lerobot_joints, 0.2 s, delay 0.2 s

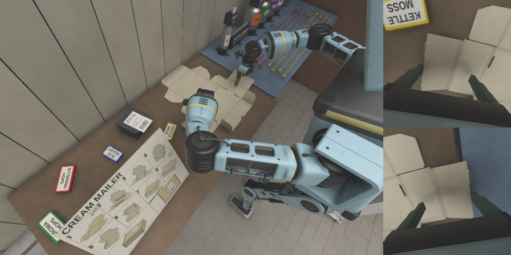R joints 99 35 -100 83 82 -74 45, 539 -215 37, 0 -2 -100, 10 -99 2, 110. L joints 101 40 -104 96 81 -73 64, 491 220 40, -1 3 -100, 11 -99 -3, 110. Torso joints 459. Base. Camera 206 652 858, 31 -41 -86, -71 -70 7
{"right_j1.pos": 99.3, "right_j2.pos": 34.7, "right_j3.pos": -100.1, "right_j4.pos": 83.1, "right_j5.pos": 82.2, "right_j6.pos": -73.9, "right_j7.pos": 44.7, "right_grip.pos": 100, "left_j1.pos": 101.2, "left_j2.pos": 40.2, "left_j3.pos": -103.7, "left_j4.pos": 95.8, "left_j5.pos": 80.7, "left_j6.pos": -73.3, "left_j7.pos": 64.3, "left_grip.pos": 100, "t1.pos": 459.4, "forward.pos": 0.0, "left.pos": 0.0, "turn_left.pos": 0.0}

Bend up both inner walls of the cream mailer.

{"right_j1.pos": 102.4, "right_j2.pos": 33.9, "right_j3.pos": -97.4, "right_j4.pos": 85.4, "right_j5.pos": 88.2, "right_j6.pos": -75.0, "right_j7.pos": 45.3, "right_grip.pos": 73, "left_j1.pos": 103.7, "left_j2.pos": 39.6, "left_j3.pos": -99.6, "left_j4.pos": 98.0, "left_j5.pos": 85.1, "left_j6.pos": -73.5, "left_j7.pos": 65.3, "left_grip.pos": 72, "t1.pos": 458.3, "forward.pos": 0.0, "left.pos": 0.0, "turn_left.pos": 0.0}
